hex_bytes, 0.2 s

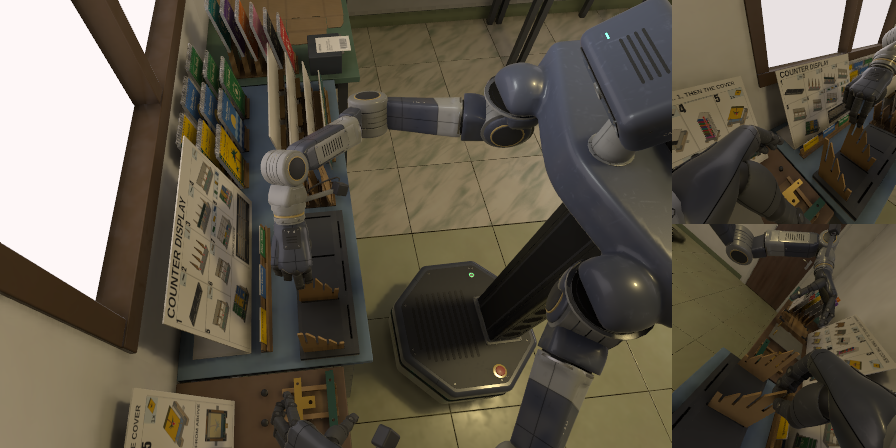R -79 792 320, -1 99 -14, 10 -14 -99, 0, tips 15 40 124, 23 53 126, 7 54 125, -9 40 59, -20 37 56. L -39 747 62, 7 82 56, 97 9 -24, 96, tips 15 12 123, 21 -106 124, 4 -106 125, -13 -107 122, -28 -104 102. Base. Camera 1750, -1 87 49, 100 1 0

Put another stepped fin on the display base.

80D80580B800800800FFF800800800800800800800800800800800800800800800800800800800800800000800800800800800800800800800800800800800800800800800800
